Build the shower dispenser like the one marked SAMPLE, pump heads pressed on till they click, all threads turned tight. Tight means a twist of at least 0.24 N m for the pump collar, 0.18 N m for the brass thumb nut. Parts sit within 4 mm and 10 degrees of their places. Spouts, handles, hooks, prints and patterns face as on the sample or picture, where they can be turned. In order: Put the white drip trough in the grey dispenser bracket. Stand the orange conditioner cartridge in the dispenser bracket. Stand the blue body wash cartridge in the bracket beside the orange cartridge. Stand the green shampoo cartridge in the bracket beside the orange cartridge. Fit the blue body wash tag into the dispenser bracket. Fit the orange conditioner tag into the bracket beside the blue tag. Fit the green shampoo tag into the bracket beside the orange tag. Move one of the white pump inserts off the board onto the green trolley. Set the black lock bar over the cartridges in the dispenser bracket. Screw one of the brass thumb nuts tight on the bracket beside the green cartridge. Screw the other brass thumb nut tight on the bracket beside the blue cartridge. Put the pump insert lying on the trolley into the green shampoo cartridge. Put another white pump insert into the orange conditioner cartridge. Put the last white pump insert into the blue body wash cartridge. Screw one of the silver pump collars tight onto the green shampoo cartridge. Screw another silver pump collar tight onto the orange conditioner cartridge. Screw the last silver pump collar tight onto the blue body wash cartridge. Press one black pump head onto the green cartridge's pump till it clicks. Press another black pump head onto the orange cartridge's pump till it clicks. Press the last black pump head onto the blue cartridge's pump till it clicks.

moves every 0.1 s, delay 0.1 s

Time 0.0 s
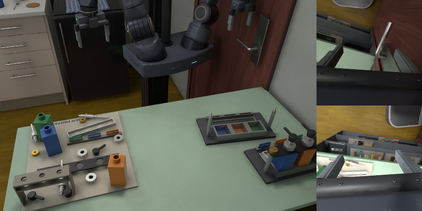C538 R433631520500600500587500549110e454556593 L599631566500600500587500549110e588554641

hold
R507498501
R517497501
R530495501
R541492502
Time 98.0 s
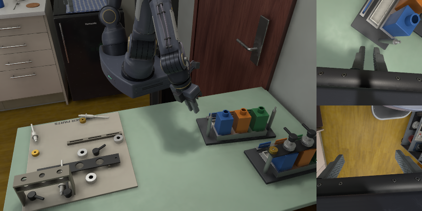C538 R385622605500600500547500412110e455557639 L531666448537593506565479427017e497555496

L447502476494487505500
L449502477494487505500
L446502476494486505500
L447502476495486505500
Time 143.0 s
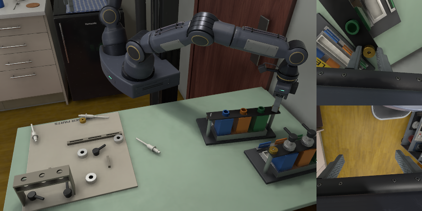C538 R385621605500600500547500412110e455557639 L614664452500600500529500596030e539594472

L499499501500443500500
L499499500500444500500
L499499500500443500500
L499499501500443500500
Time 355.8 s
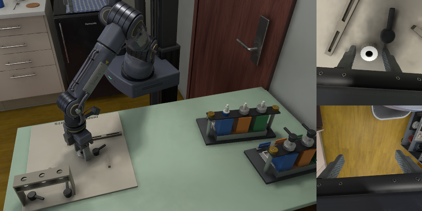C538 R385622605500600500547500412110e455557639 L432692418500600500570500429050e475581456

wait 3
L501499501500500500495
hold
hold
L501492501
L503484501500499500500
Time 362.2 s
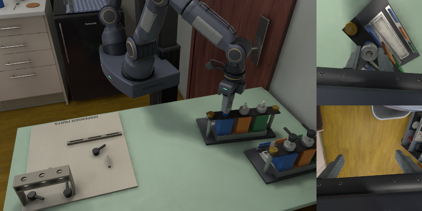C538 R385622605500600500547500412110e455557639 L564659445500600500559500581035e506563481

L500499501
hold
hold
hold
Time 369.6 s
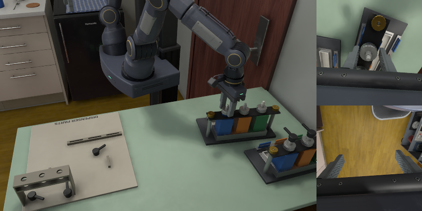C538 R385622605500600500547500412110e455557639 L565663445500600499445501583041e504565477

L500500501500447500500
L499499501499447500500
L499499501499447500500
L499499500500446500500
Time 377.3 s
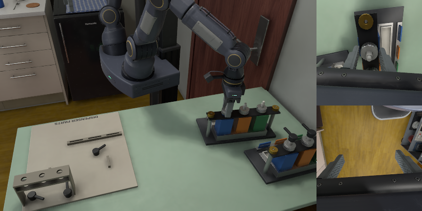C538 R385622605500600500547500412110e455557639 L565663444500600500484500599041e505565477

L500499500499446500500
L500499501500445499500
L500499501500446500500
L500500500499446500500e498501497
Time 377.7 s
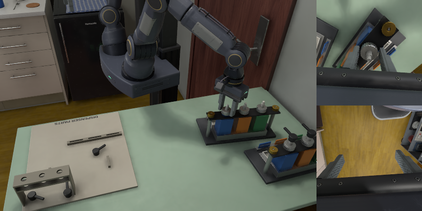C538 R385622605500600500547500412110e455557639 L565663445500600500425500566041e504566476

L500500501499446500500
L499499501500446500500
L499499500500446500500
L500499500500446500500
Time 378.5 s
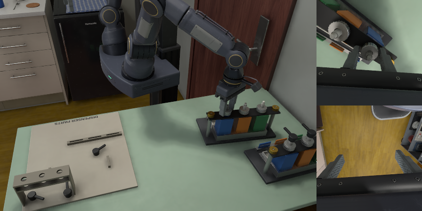C538 R385622605500600500547500412110e455556639 L565663444500600500426500433041e500568471

L500499501500500500491
L500499500
hold
hold
hold
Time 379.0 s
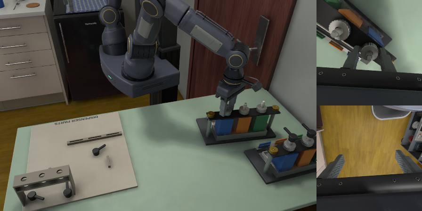C538 R385622605500600500547500412110e455556639 L565663444500600500427500432037e500568471

L500499501500500500495
hold
hold
L500499501500504500500
L500499501500522500500
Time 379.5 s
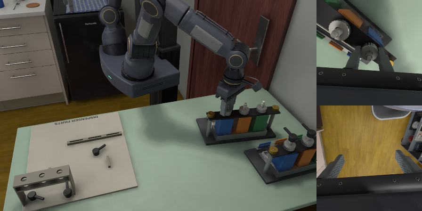C538 R385622605500600500547500412110e455556639 L565663444500600500425500434035e501568471

L499500501500542500500
L499500501500553500500
L500500501500554500500
L500500501500554500500
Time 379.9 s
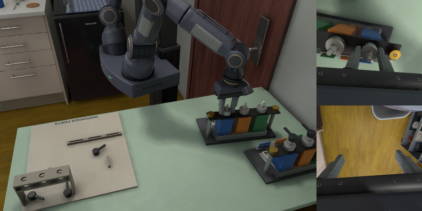C538 R385622605500600500547500412110e455556639 L565663444500600500401500486035e502567473

L500500501500553500500
L500500501500554500500
L500500501500554500500
L500500501500554500500
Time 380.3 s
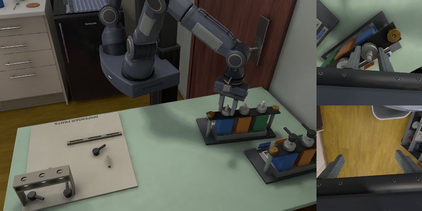C538 R385622605500600500547500412110e455556639 L565663444500600499419500559035e504566475

L500500501500555499500
L500500501500555499500
L500500501501555500500
L500500501501554500500
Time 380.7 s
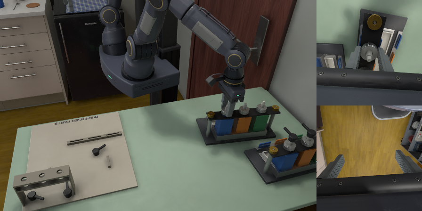C538 R385622605500600500547500412110e455556639 L565663444500600499495501600035e506565477

L500500501500555500500
L500500501500553499500
L500500501500553499500
L500500501501554500500
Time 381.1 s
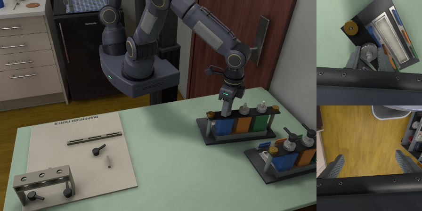C538 R385622605500600500547500412110e455556639 L565663444500600499568501574035e507565479

L500500501501554500500
L500500501500554499500e505498507
L500500501500554499500
L500500501500555499500
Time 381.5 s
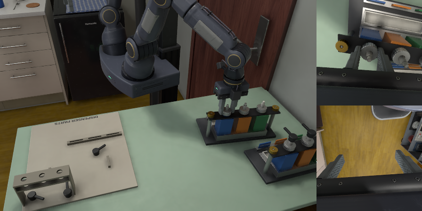C538 R385622605500600500547500412110e455556639 L565663444500600500599500514035e508564480

L500500501501554499500
L500500501500554499500
L500500501500553499500
L500500501500554499500
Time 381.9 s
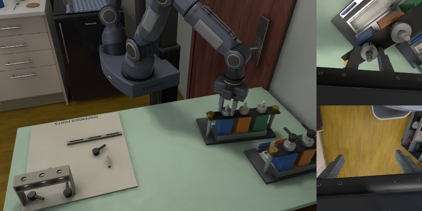C538 R385622605500600500547500412110e455557639 L565663445500600500580500440035e510564482

L500500500500555499500
L500500500500554499500
L500500500500555500500
L500500501500554500500
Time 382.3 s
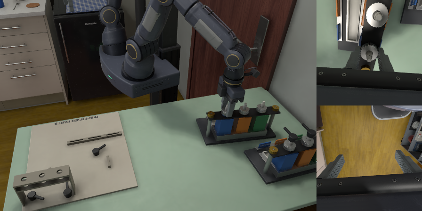C538 R385622605500600500547500412110e455557639 L565663444500600500514500401035e510564483

L500500501500551500500
L499500501500533499500
L499500501500513500500
L500500501500502500500
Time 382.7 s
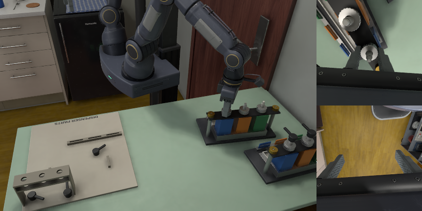C538 R385622605500600500547500412110e455557639 L565663444501600500457500410035e511563484

hold
L500500501500500500510
L500500501500500500507
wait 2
L499500500500496500500
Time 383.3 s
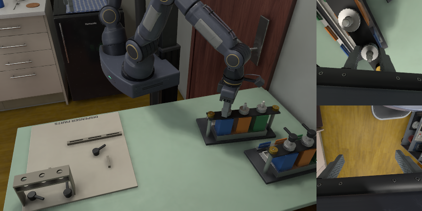C538 R385622605500600500547500412110e455557639 L565664445500600500457500410044e511563484

L499499500500478500500
L499499500500458500500
L500499500500447500500
L500499501500444500500
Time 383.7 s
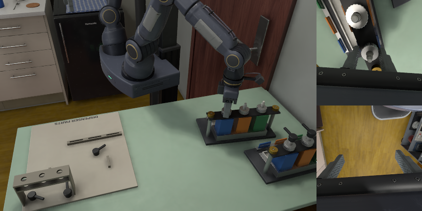C538 R385622605500600500547500412110e455557639 L565664445500600500496500400042e511564483

L500499501500444500500
L499499501500444500500
L499500500500444500500e499500499
L500500500500445500500
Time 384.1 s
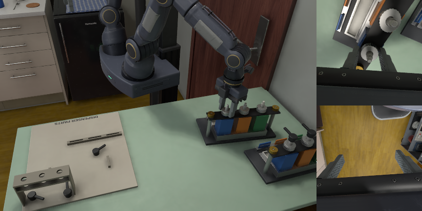C538 R385622605500600500547500412110e455556639 L565664445500600500569500428042e510564482

L500499501500444500500
L499499501499444500500
L499499501499444500500
L500499500500445500500
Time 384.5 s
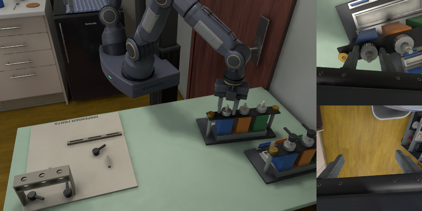C538 R385622605500600500547500412110e455556639 L565664445500600500600500491042e509564481

L500499500500445500500
L500500500500444500500
L499500501500445500500
L499499501500444500500
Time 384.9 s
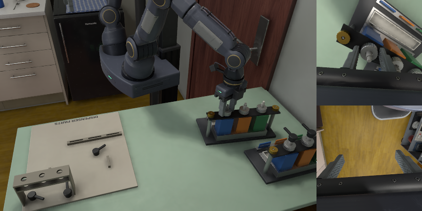C538 R385622605500600500547500412110e455556639 L565664444500600500576500565042e507565479

L500499501500445500500
L500500501499444500500
L499500500499444500500e499501498
L499499501500445500500
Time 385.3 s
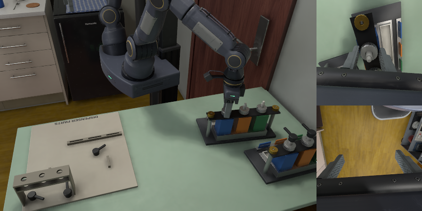C538 R385622605500600500547500412110e455556639 L565664444500600500505500600042e506565477

L500499501500444500500
L500499500499445500500
L500499500499445500500
L500499501500449500500
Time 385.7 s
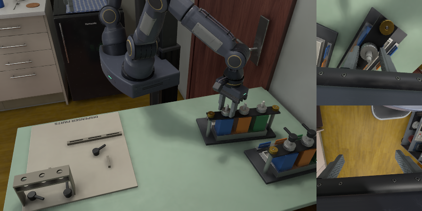C538 R385622605500600500547500412110e455556639 L565664444500600500432500573042e505566476

L499500501500466500500
hold
hold
L500499500500500500490
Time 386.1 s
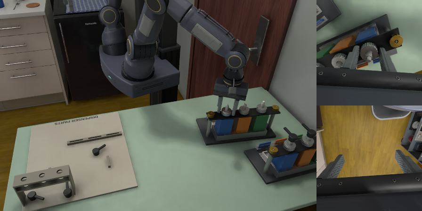C538 R385622605500600500547500412110e455556639 L565664445500600500405500532042e503566475

hold
hold
hold
L500499501500504500500
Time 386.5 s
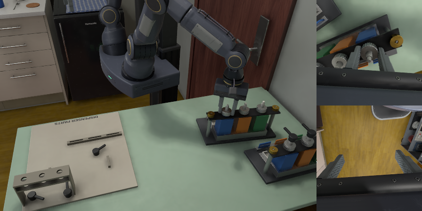C538 R385622605500600500547500412110e455556639 L565664444500600500405500532035e503567474

L500499501500522500500
L500499501500542500495
L499499501500552500500
L499499501500553500500
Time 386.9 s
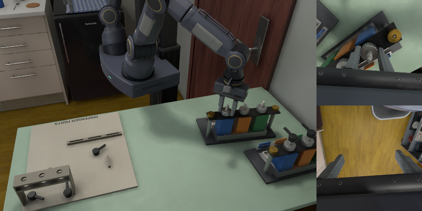C538 R385622605500600500547500412110e455556639 L565664444500600500425500566035e504566476

L500499501500555500500
L500500501500555500500
L500500501500555500500
L499500501501554500500
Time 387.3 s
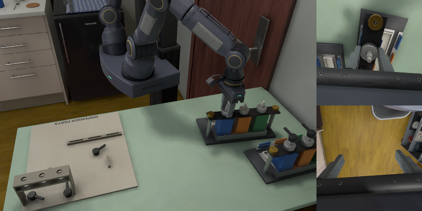C538 R385622605500600500547500412110e455556639 L565664444500600499494501600035e506565478

L499500501501554500500
L500500501500555500500
L500500501500554500500
L500500501501554499500
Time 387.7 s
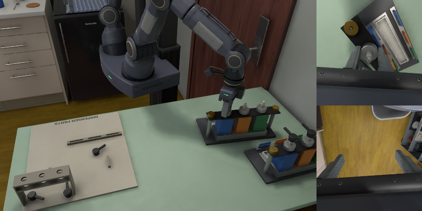C538 R385622605500600500547500412110e455556639 L565664444499600499566501575035e507565479

L500500501501555499500
L500500501500554499500
L500500501500555499500
L500500501500555499500e505498506
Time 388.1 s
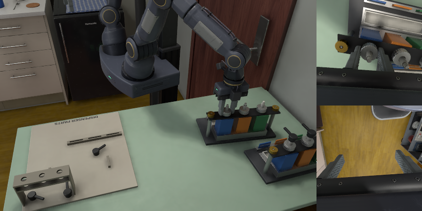C538 R385622605500600500547500412110e455556639 L565664444500600500600500506035e509564480

L500500501500554499500
L500500501500554499500
L500500501500554499500
L500500501500553499500
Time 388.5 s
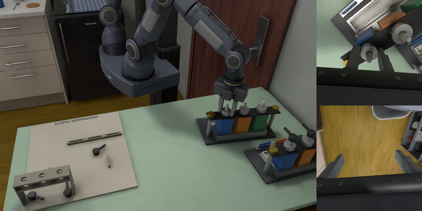C538 R385622605500600500547500412110e455556639 L565664444500600500575500434035e510564482

L500500501500543499500
L500500500500532499500
L500500500500526500500
L500500500500526500500
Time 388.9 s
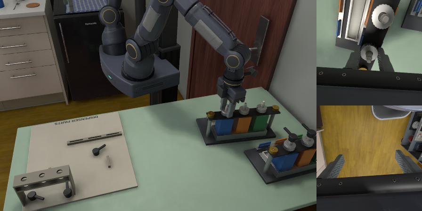C538 R385622605500600500547500412110e455556639 L565664445500600500526500403035e511564483

L500500501500525499500
L500500501500523499500
L499499501500495500500
L499499501
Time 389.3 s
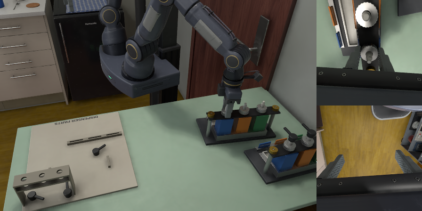C538 R385622605500600500547500412110e455556639 L565664444501600500496500400035e511563483

hold
hold
hold
L499499501500499501490
hold
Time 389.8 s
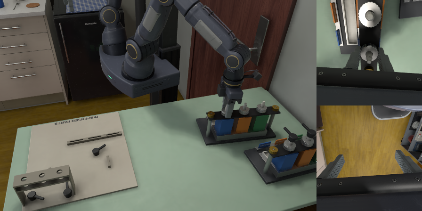C538 R385621605500600500547500412110e455556639 L565664444501600500508500400034e511564483

hold
hold
L499499501500501500500
L499499501500507500500
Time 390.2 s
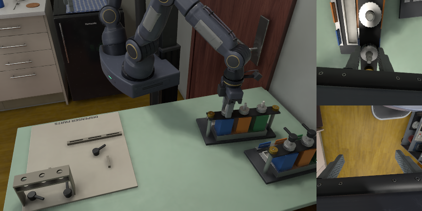C538 R385621605500600500547500412110e455556639 L565664444500600500508500400034e511564483

L499499501501511500500
L500499500501508500500
L499499501
hold
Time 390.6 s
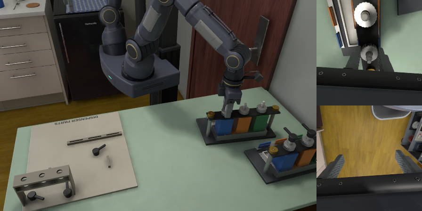C538 R385621605500600500547500412110e455556639 L565664444501600500498500400034e511564483

hold
L499499501500505500500
L499499501500509500500
hold
hold
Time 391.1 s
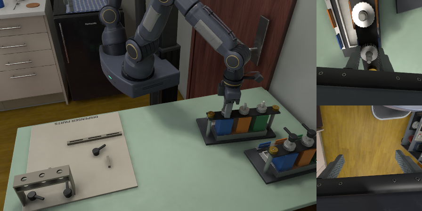C538 R385621605500600500547500412110e455556639 L565664444501600500492500400034e511564483

hold
L500499501500504500500
L500499501500506500500
hold
hold
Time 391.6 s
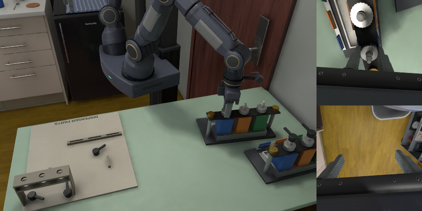C538 R385622605500600500547500412110e455556639 L565664444500600500488500401034e511564484

L499499501500502500512
hold
hold
hold
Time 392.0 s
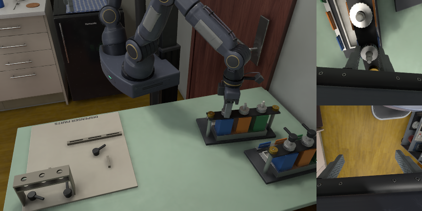C538 R385621605500600500547500412110e455556639 L565664444500600500487500401046e511564484

L500498501
L500488500
L498478500
L489471498500499500500
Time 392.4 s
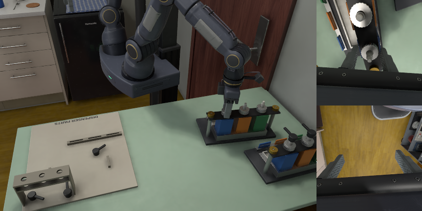C538 R385621605500600500547500412110e455556639 L565662444500600500486500401046e511563484

L477472496500497500500
L462484493500493500500
L452500491500489500500
L447509489500488501500
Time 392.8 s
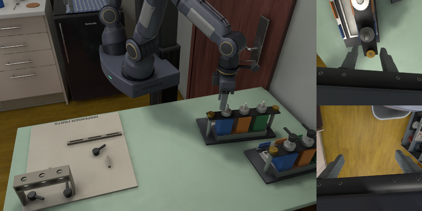C538 R385622605500600500547500412110e455556639 L553653442501600500494500400046e502557490

L447511489500488501500
L447512490500488500500
L448512490500487500500
L447512489500487501500
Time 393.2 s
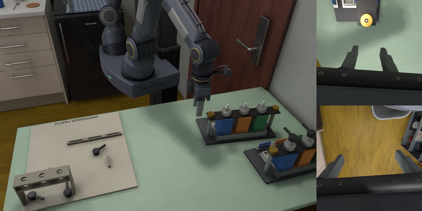C538 R385622605500600500547500412110e455556639 L531658437501600500511500401046e498555494

L448512489500487501500
L448512490500487500500
L448513490500487500500
L448512490499488501500
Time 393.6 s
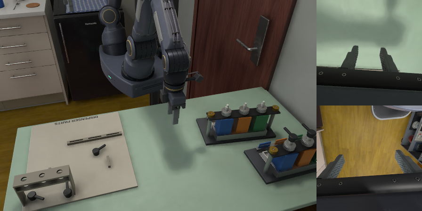C538 R385622605500600500547500412110e455556639 L509663433500600500529500404046e498556492

L447513489499487501500
L447512489500487500500
L447513489500487500500e502511477
L448512490500487501500
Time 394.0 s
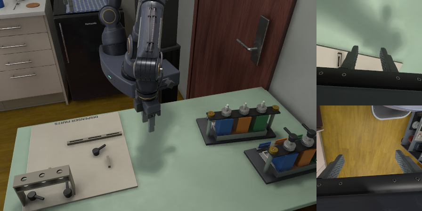C538 R385622605500600500547500412110e455556639 L487669428500600500546500411046e499559485

L448513490500487501500
L448513490500487501500
L448513489499487500500
L449514489499487500500
